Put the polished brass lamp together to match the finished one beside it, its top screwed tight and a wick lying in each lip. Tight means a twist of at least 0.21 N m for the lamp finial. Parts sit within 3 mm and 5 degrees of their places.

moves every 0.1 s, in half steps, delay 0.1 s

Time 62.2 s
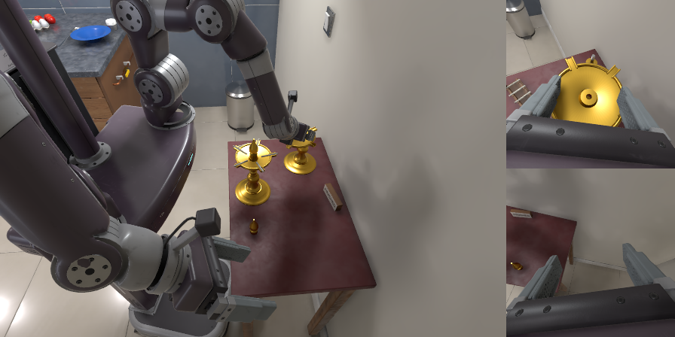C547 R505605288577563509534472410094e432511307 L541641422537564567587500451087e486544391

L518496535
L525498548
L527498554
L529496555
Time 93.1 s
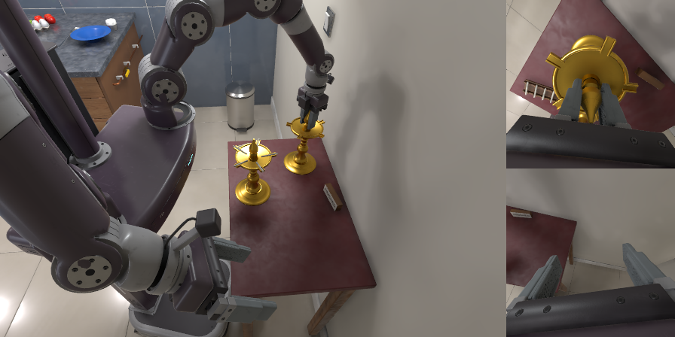C547 R505605288577563509534472410094e432511307 L552650441500600500557500418028e506543424

hold
hold
L499498499499492499500
L497498500500456500500
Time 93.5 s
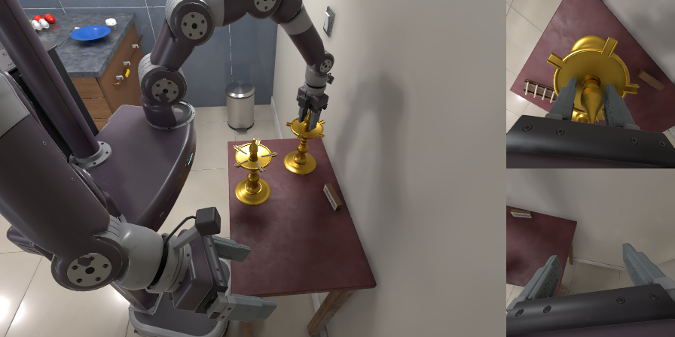C547 R505605288577563509534472410094e432511307 L552650441499600500558500419042e506543424

L497498500500418500500
L499498499500398500500
L499498499500396500500
L497498500500396500500
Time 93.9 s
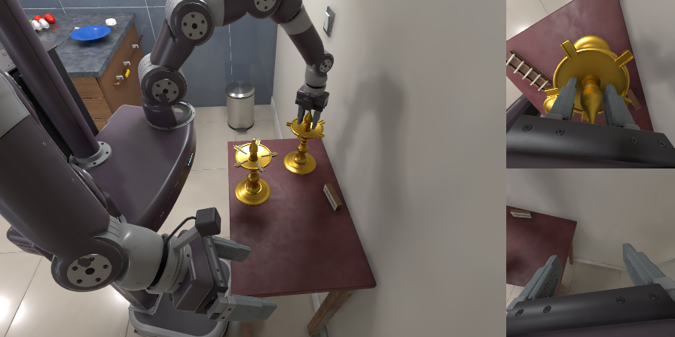C547 R505605288577563509534472410094e432511307 L552650441500600499591500458042e506543424

L497498500500396500500
L499498499500394500500
L499498499500394500500
L497498500500396500500
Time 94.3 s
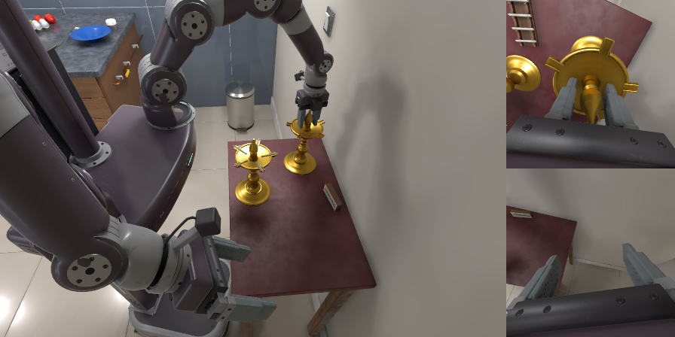C547 R505605288577563509534472410094e432511307 L552650441500600500594500535042e506543424

L497498500500396500500
L499498499499396501500
L499498499499396501500
L499498499500394500500
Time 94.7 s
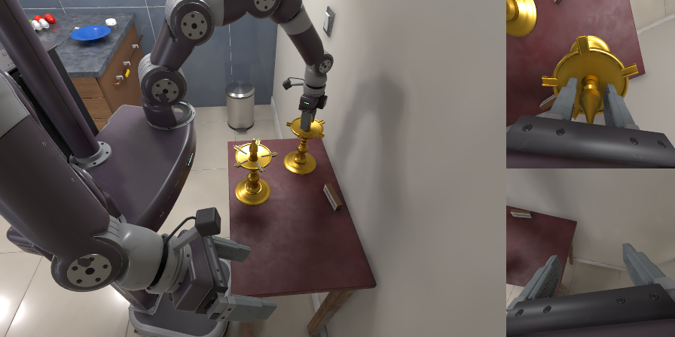C547 R505605288577563509534472410094e432511307 L551650441500600500542500591042e506543424

L497498500500396500500
L497496500500396500500
L497496500500396500500
L499498499500396500500
